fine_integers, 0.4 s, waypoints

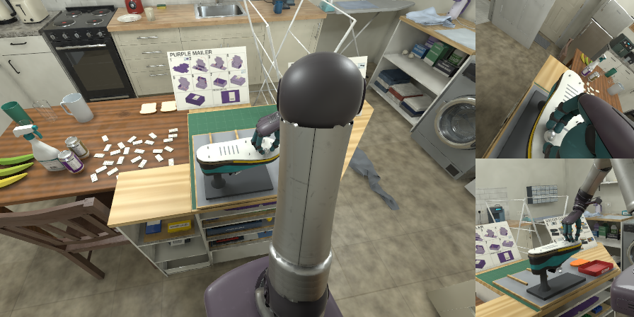R 456 -118 230, -1 0 -100, 20 98 0, 20, tips 14 29 124, 24 62 125, 6 65 125, -10 42 58, -22 41 52. Base. Camera 16 128 754, 62 -20 -76, -31 -95 0
45568,-11828,23047,-3148,-31202,59,1960,1435,2879,12407,2417,6222,12488,592,6456,12547,-1018,4173,5761,-2188,4100,5244,0,0,0

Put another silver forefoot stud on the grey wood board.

45530,-11844,23068,-18039,-25716,6,1976,1535,2882,12407,2418,6381,12491,592,6528,12506,-1023,4047,6335,-2127,3884,5809,-28,-53,-1
